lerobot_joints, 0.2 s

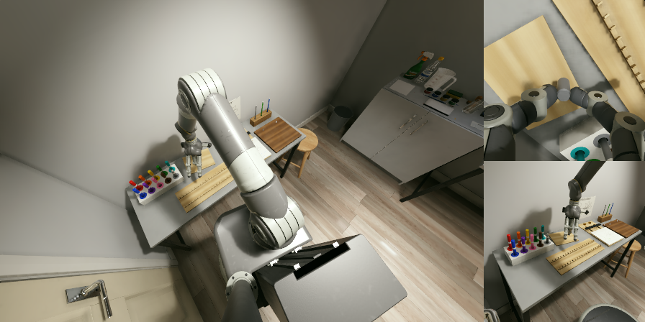R joints -13 52 4 95 -12 41 -149, 604 161 855, -4 3 -100, -90 43 5, 12, tips 0 -20 175, 30 115 165, 0 15 177, -30 117 163. Torso joints 848. Base. Camera 3 129 1703, 48 -21 -85, -40 -92 0
{"j1.pos": -12.7, "j2.pos": 52.3, "j3.pos": 3.6, "j4.pos": 94.8, "j5.pos": -11.6, "j6.pos": 40.7, "j7.pos": -148.8, "grip.pos": 8, "thumb_x.pos": 0.0, "thumb_y.pos": -19.7, "thumb_z.pos": 175.3, "index_x.pos": 30.3, "index_y.pos": 115.1, "index_z.pos": 165.2, "middle_x.pos": 0.0, "middle_y.pos": 15.4, "middle_z.pos": 177.0, "ring_x.pos": -30.3, "ring_y.pos": 116.9, "ring_z.pos": 163.4, "t1.pos": 848.4, "forward.pos": 0.0, "left.pos": 0.0, "turn_left.pos": 0.0}

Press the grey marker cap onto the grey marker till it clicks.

{"j1.pos": -15.2, "j2.pos": 47.9, "j3.pos": 3.8, "j4.pos": 94.7, "j5.pos": -13.5, "j6.pos": 46.3, "j7.pos": -147.8, "grip.pos": 0, "thumb_x.pos": 0.0, "thumb_y.pos": -9.4, "thumb_z.pos": 171.6, "index_x.pos": 30.3, "index_y.pos": 109.9, "index_z.pos": 169.0, "middle_x.pos": 0.0, "middle_y.pos": -0.1, "middle_z.pos": 170.8, "ring_x.pos": -30.3, "ring_y.pos": 108.9, "ring_z.pos": 169.4, "t1.pos": 848.3, "forward.pos": -0.1, "left.pos": 0.0, "turn_left.pos": 0.0}
